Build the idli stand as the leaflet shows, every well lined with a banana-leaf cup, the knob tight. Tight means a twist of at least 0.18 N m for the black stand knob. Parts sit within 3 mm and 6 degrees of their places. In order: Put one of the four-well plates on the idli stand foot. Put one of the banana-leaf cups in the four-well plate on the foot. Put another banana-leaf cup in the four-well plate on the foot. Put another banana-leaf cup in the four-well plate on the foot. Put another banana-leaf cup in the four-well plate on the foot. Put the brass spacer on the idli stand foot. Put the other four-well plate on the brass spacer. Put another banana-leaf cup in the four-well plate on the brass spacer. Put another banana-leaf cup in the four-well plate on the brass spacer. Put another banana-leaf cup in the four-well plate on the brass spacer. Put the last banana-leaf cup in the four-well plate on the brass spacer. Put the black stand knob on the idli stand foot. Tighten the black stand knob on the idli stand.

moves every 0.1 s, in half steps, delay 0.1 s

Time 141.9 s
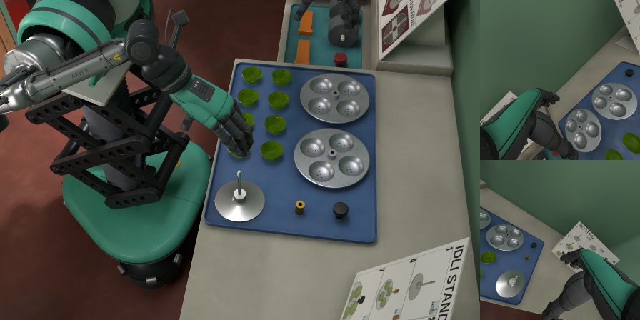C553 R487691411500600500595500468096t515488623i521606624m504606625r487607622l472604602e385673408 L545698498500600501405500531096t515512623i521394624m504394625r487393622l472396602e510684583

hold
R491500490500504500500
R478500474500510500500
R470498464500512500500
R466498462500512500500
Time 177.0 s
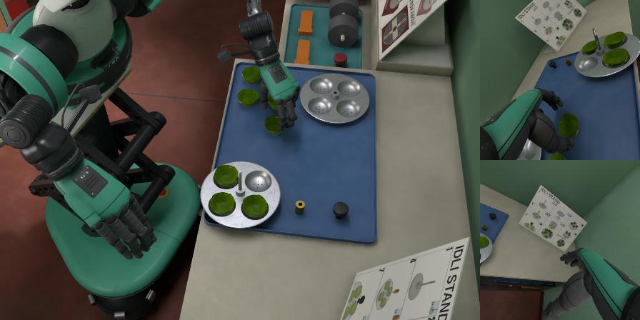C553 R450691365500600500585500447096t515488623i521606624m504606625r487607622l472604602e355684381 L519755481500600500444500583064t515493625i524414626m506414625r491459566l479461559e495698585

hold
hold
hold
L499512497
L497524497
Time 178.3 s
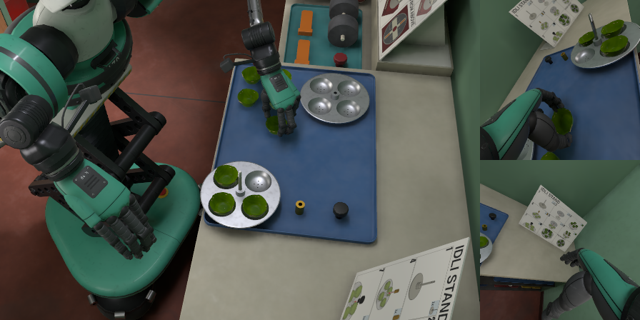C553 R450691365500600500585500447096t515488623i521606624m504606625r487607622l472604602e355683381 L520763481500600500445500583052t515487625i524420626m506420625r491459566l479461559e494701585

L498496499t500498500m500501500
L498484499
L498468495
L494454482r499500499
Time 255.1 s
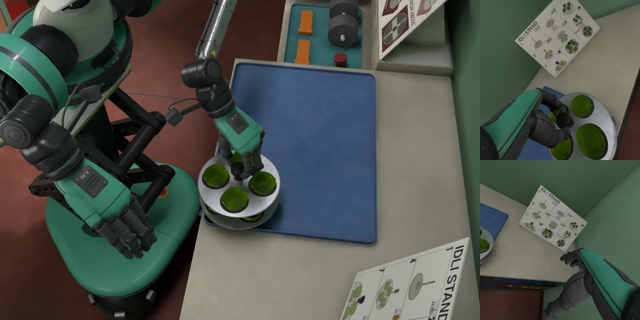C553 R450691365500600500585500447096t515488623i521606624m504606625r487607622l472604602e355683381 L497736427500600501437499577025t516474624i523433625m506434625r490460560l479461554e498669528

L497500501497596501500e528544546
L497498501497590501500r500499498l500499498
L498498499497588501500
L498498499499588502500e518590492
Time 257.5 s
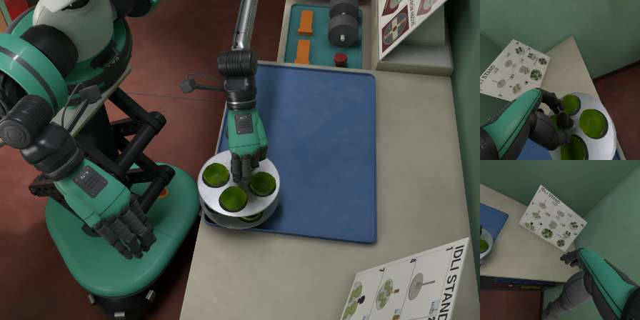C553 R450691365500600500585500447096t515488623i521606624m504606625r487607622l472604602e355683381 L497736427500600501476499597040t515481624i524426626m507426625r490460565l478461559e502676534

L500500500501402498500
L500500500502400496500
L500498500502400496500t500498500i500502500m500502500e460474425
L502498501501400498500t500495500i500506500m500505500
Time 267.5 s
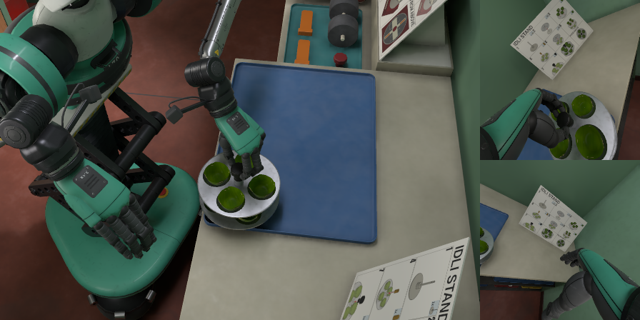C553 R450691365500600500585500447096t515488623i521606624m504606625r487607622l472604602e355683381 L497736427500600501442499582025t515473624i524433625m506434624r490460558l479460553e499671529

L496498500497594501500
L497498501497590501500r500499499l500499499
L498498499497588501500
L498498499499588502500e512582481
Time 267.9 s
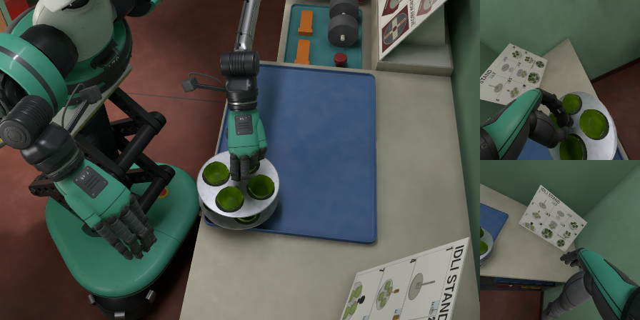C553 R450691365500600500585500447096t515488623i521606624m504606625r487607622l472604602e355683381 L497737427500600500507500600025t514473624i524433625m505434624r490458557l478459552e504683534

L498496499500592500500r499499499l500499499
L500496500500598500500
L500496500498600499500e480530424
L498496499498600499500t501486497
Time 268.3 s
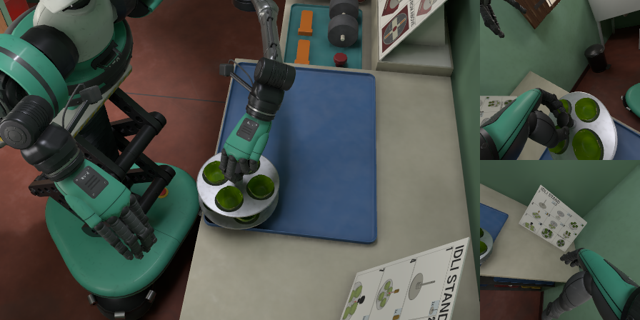C553 R450691365500600500584500447096t515488623i521606624m504606625r487607622l472604602e355683381 L497737427500600501563499577025t515473624i524433625m506434624r490458556l478458551e504694527

L500496500500600500500t500494499i499504499m500502499
L498498499500598500500t500501500i500499500m500499500e437482385
L498498499501568498500i500499500m500499500
Lt500501500i500498500m500498500
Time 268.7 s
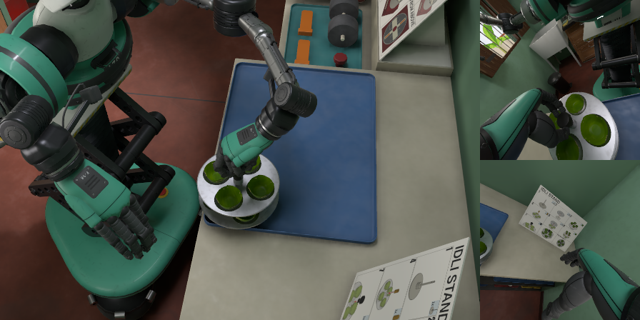C553 R450691365500600500585500447096t515488623i521606624m504606625r487607622l472604602e355683381 L497737426499600499599501517028t515475624i524431625m505434625r489458556l478458551e494695506

L501500503501474498500t500501500i500498500m500497500
L501500503501428498500t500504500i500495500m500495500r500500501l500500501
L501498503503404499500t500505500m500495501r500500502l500501501e558500606
L501498503502398501500t500504500m501496501r500502506l501502505
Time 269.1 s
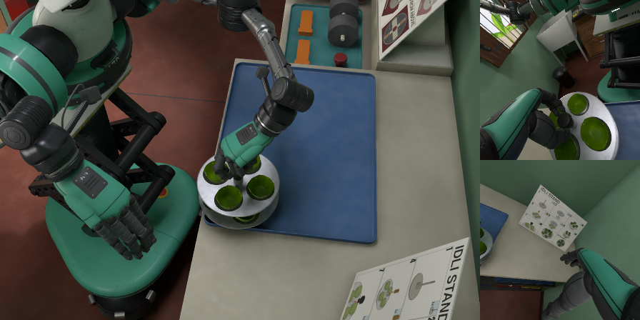C553 R450691365500600500585500447096t515488623i521606624m504606625r487607622l472604602e355683381 L497737426500600500590500544035t515478624i524428625m505429625r490458557l478458551e497695510

L499498502500398500500r500501504l501501503e533474598
L498500499498398499500l501501505
L498500499498402499500m500499500r501502503l501501504
L499500502497408501500r501502504l500501504e496432540
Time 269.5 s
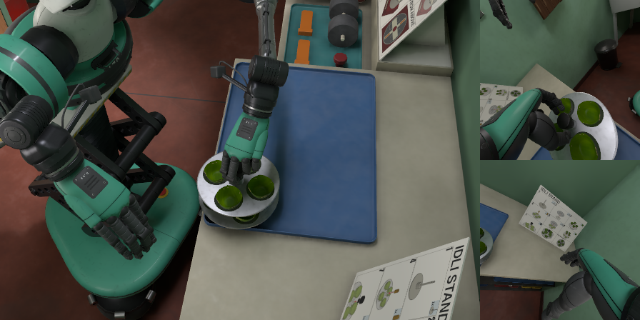C553 R450691365500600500585500447096t515488623i521606624m504606625r487607622l472604602e355683381 L497737426500600501527499596040t515481624i524426625m506426626r490459562l479461557e504687532

L499500502498412499500r500501503l500500502
L499500502500412500500
L499500502500410500500r500499501
L500500500501406498500r500499501
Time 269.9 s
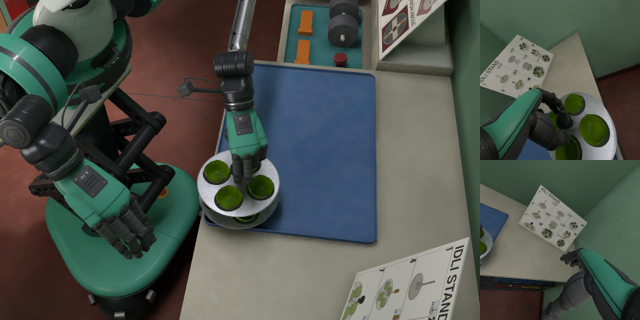C553 R450691365500600500585500447096t515488623i521606624m504606625r487607622l472604602e355683381 L497737427499600500462499592040t515481624i524426625m506426626r490460565l478461559e501672532

L501500498501402498500e466456440
L500500500501400498500
L500498500502400496500t500496500i500504500m500504500e458478420
L500498500501400498500t500495500i500505500m500505500
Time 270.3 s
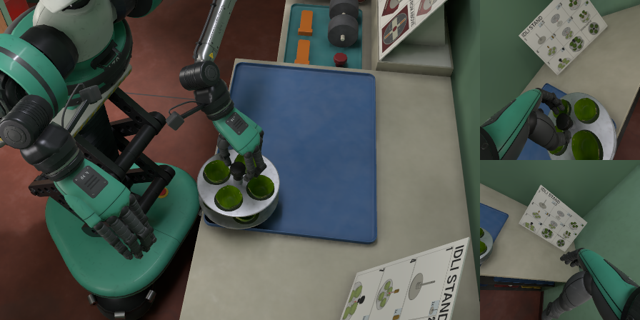C553 R450691365500600500585500447096t515488623i521606624m504606625r487607622l472604602e355683381 L497737427499600499414499551040t515481624i524426625m506426626r490460566l478461559e495666523

L500498500503412499500t500495500i500505500m500505500
L497500501503450499500t500501500i500505500m500506500
L497500501503484499500t501498500i500501500m500501500
Lt501492498i499503499m500503498r500500499l501500499
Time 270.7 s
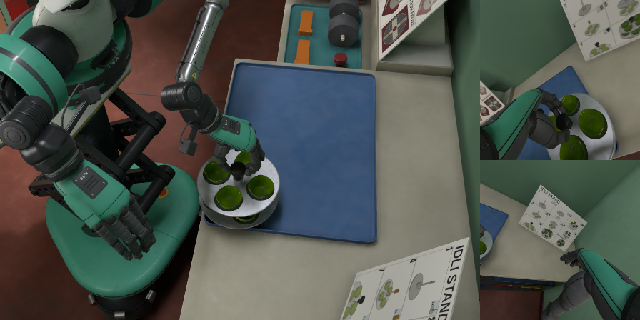C553 R450691365500600500585500447096t515488623i521606624m504606625r487607622l472604602e355683381 L497736426500600500400500502030t515478624i524433625m506433626r490460566l478461559e488666509

Lt501485497i499505498m500506497r500500497l501500497
Lt501482495i499508498m500508497
Lt501483496r500500497l500500497
L502498501500530500500r500500497
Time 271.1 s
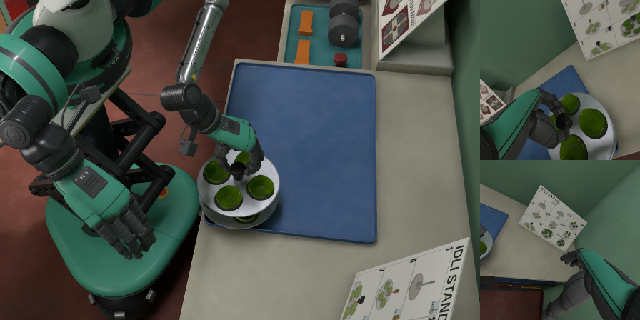C553 R450691365500600500585500447096t515488623i521606624m504606625r487607622l472604602e355683381 L497736427500600500400500502026t515475624i523434625m506433625r490460563l479461556e488666509

L503500499500572500500l501499498
L502500501499596502500r500500497l501499498e543506579
L499500502499602502500l500499498
L500500500497604501500r500499497l500500498e538524576
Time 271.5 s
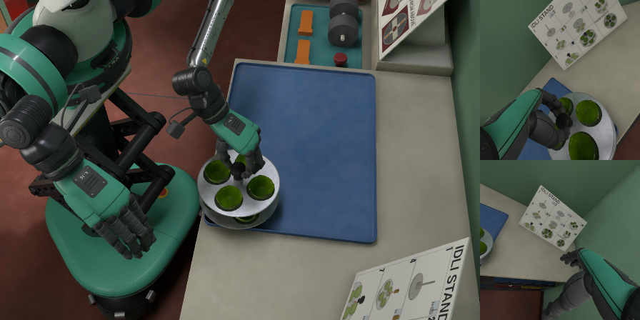C553 R450691365500600500585500447096t515488623i521606624m504606625r487607622l472604602e355683381 L497736427500600501421499561025t516475624i523434625m506434625r490460559l479460553e496668523

L500500500497604501500
L500498500497598501500l500499498
L500498500497590501500r499499499
L500498500497588501500
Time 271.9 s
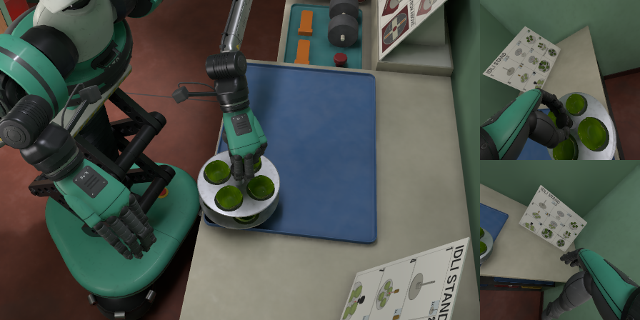C553 R450691365500600500585500447096t515488623i521606624m504606625r487607622l472604602e355683381 L497737427500600501481499598025t516474624i523434625m506434625r490459557l478459551e502677534

L499496497497588501500e516582498
L501496498497586501500r500499499e509594478
L500498500497592501500
L500498500499600502500t500487497i499506498m500506498
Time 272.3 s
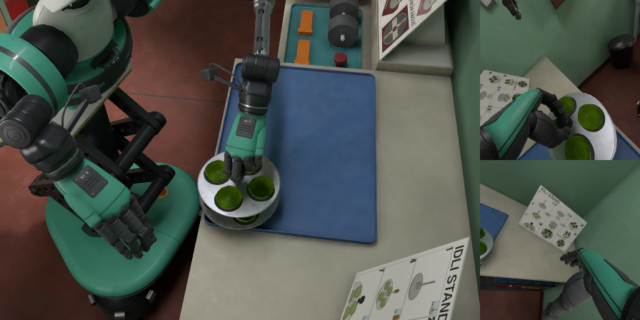C553 R450691365500600500585500447096t515488623i521606624m504606625r487607622l472604602e355683381 L497737427500600500537499593025t516474624i524434625m507434625r490458556l478458551e505691532

L498496499500602500500t500495499i500502499m500502499
L498496499498598499500t500501500i500500499m500499500r500501501
L498496499499566502500t499501500i500499500e470494431
L498498499501524503500t499502500i500499500m500498500
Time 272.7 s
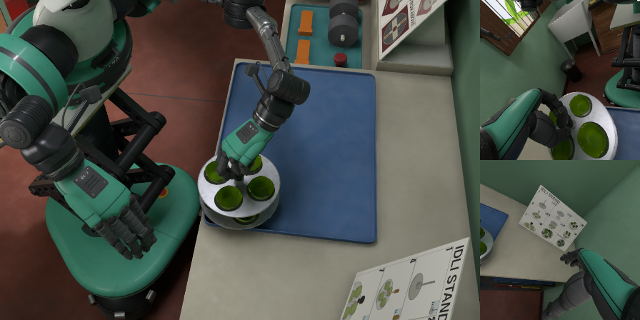C553 R450691365500600500585500447096t515488623i521606624m504606625r487607622l472604602e355683381 L497737427500600500590500543029t517476624i524433625m507433625r490459557l478458551e498697513

L500498500502468501500t499502500i500498501m500497500
L500500500501422498500t499505500i500495500m500495500r500500501l500500501
L498500504500402500500t499504500i500495500m500495500r500500502l500501503e534486594
L498498504499398502500t499502500i500496500r500501506
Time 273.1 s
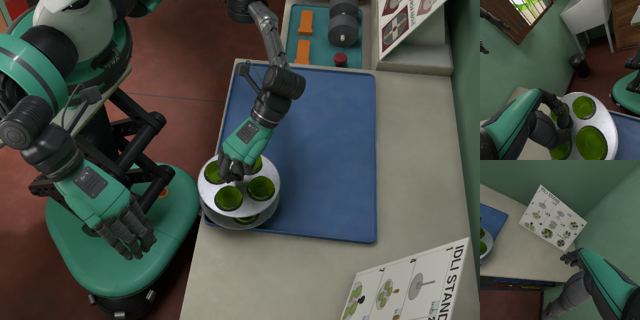C553 R450691365500600500585500447096t515488623i521606624m504606625r487607622l472604602e355683381 L497737427501600501562499578038t516480624i524428625m507428625r490459558l478459552e503696525

L497498501499400502500r500501505l501502505
L498500499500406500500r500500503l500500503
L498500499500410500500i500499500r500500502l500500503
L497500501500412500500r500500502l500500502
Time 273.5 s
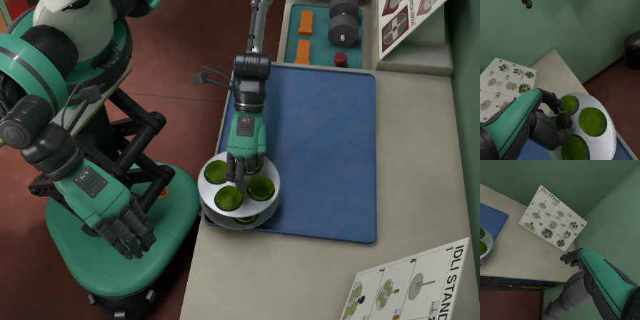C553 R450691365500600500585500447096t515488623i521606624m504606625r487607622l472604602e355683381 L497737427500600501504499600040t515481624i524426625m507426625r490460563l478460556e505689534

L499500502500408500500r500500502e492468484
L500500500501402498500r500500502l500500501
L501500498501398498500l500500501
L501498498501398498500
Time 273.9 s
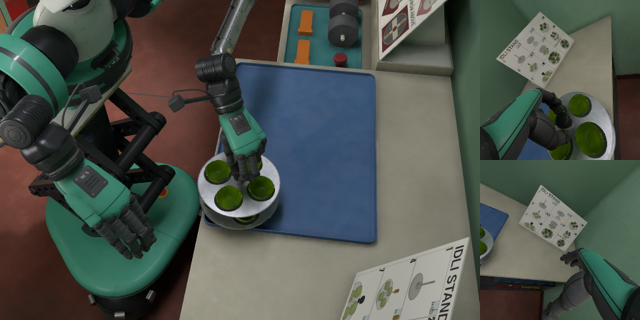C553 R450691365500600500585500447096t515488623i521606624m504606625r487607622l472604602e355683381 L497737427499600500439500579040t515481624i524426625m507426625r490460565l478460558e503681531

L500498500501398498500t500495500i500504500m500504500l501501501e468482422
L500498500503396499500i500510500
L497498501503412499500t500495500i500504500m500504500
L496502500503452499500t500501500i500505500m500504500
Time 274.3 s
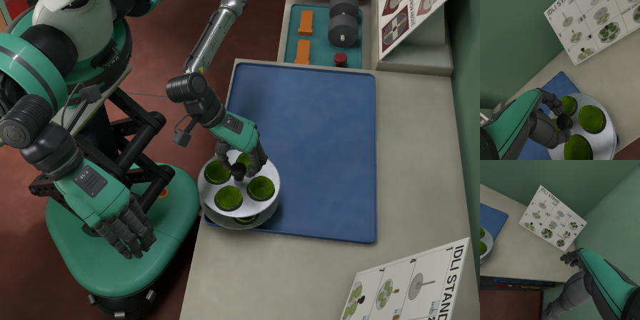C553 R450691365500600500585500447096t515488623i521606624m504606625r487607622l472604602e355683381 L497736427500600499400500509030t515476624i524432625m507430625r490460566l479461560e495678511

Lt500501500i500501500m500504500
Lt499500500i499500500m500502500
Lt500493498i499502499r500500499l500500499
Lt501486497i499505498m499504498r500500497l500500498
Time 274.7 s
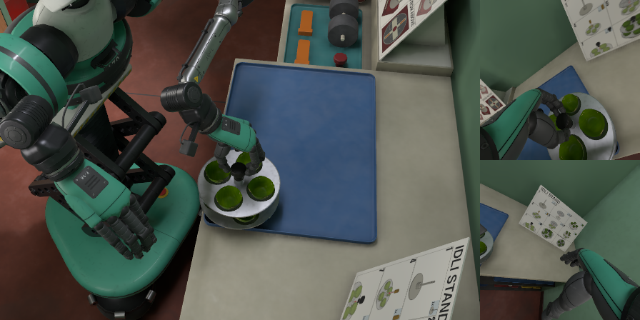C553 R450691365500600500585500447096t515488623i521606624m504606625r487607622l472604602e355683381 L497736427500600500400500502029t515477624i523432625m507432625r490460566l479461560e494679509

Lt502483496i499508498m499507497l501500497
Lr500500497
L499500502i499509498r500500497l501499497
Lt501485496m500507498r500500497
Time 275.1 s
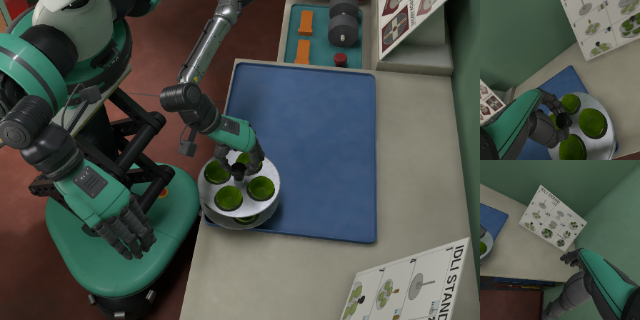C553 R450691365500600500585500447096t515488623i521606624m504606625r487607622l472604602e355683381 L497737426500600500400500503026t515473624i523433625m506433625r490460562l479461556e494679509

Lr500500497l500500498
Lr500500497l500500498
Lt501484495m500508497l500500498
L499502502500512500500t503474491i499514496m500513495r500499498l500499498
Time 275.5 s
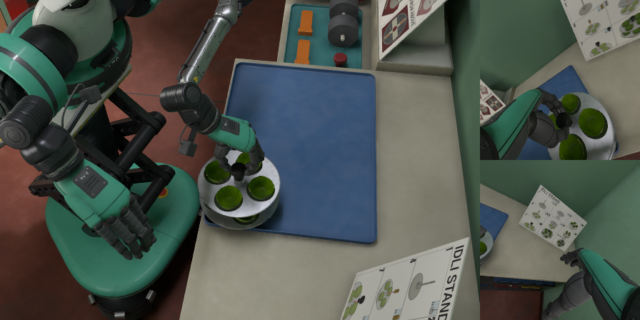C553 R450691365500600500585500447096t515488623i521606624m504606625r487607622l472604602e355683381 L497737426500600500400500503025t515473624i523433625m506433625r490460559l479460553e494679509

L499506502500526500500t503472490i498516495e510494522
L500510500500534500500m499514495l500499499
L500514500500540500500t502472490r499499499l500499499
L500514500501558503500
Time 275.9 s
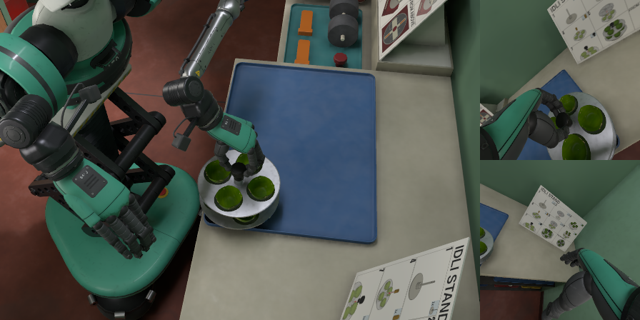C553 R450691365500600500585500447096t515488623i521606624m504606625r487607622l472604602e355683381 L497737427501600500403501526024t515473624i523433625m506433624r490459557l479459551e497678515

L500514500501580503500e530510564
L499514502501592503500t503473490r500499499e528514568
L499514502499596502500e526526567
L498514499499596502500t502474491i499515496m501512495r500498499e521532559
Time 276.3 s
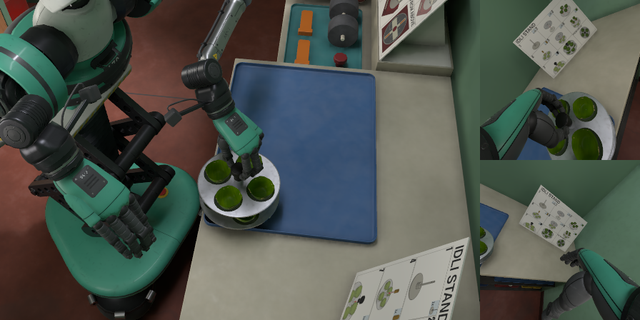C553 R450691365500600500585500447096t515488623i521606624m504606625r487607622l472604602e355684381 L497737427500600500431500573024t515473624i523434625m505433624r490458556l478459551e501679525

L497512501500596500500e515536541
L498512499500588500500
L498512499499578502500
L496510498499574502500t501475492i498514496m499511496
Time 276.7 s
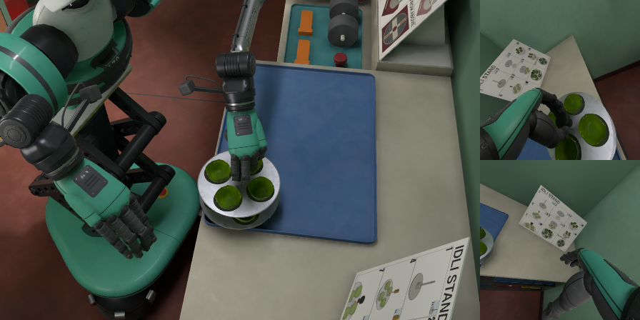C553 R450691365500600500585500447096t515488623i521606624m504606625r487607622l472604602e355683381 L497737427501600500497500600024t516473624i524434625m506434624r490457556l478459551e505688535

L496510498499572502500
L496510498499572502500i498513496
L497510501500570500500t497476492m501510497e494530463
L497510501500550500500t495476492
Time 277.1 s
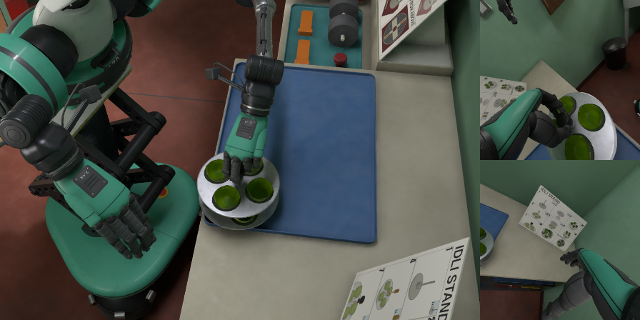C553 R450691365500600500585500447096t515488623i521606624m504606625r487607622l472604602e355683381 L497737427500600500547500588024t520473624i523433625m505434624r490457556l478459551e504696529

Li498514496
L500510500
Lt493477492
Lt494480494i499512496m500508497
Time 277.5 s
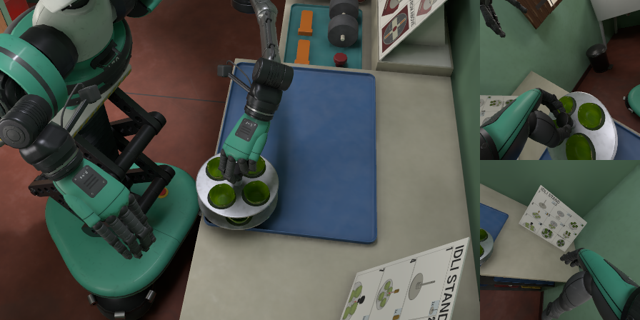C553 R450691365500600500585500447096t515488623i521606624m504606625r487607622l472604602e355683381 L497737426500600499555500584024t520473624i524433625m505434624r490457556l478459551e504696528

Lt497492498i500505499m500503499
Lt500501500i500499500m500499500
Lt500501500
Lt500502500i499498500m500498500
Lt500502500i500498500m500498500
Lt499504500i500496500m500495500
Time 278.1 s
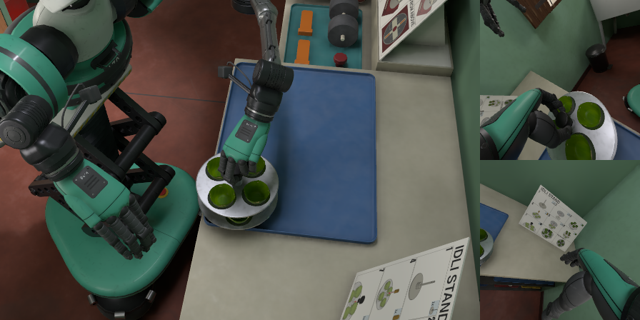C553 R450691365500600500585500447096t515488623i521606624m504606625r487607622l472604602e355683381 L497738426500600500555500584029t520476624i523430625m505432624r490457556l478459551e504697527

Lt497508500i500492499m501490500r500501502l501502503
Lt496507501i500493500m501492501r500502506l500502505
Lt496504500i500496500r500501504
L500498500r500501506
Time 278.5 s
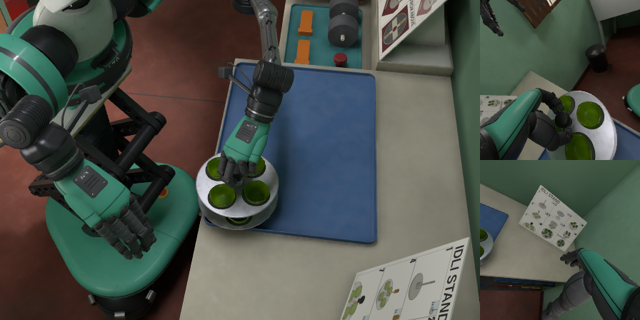C553 R450691365500600500585500447096t515488623i521606624m504606625r487607622l472604602e355683381 L497739427500600500555500583044t518482624i523423625m506424625r490458559l479460554e504697527

L499480502t499506500i500495500m500494500r500501505l501500502
L499458502t499507500i500493500m500493500r500502503
L501446509500488500500r500500502l500500502
L502448520500474500500r500500501l500500502
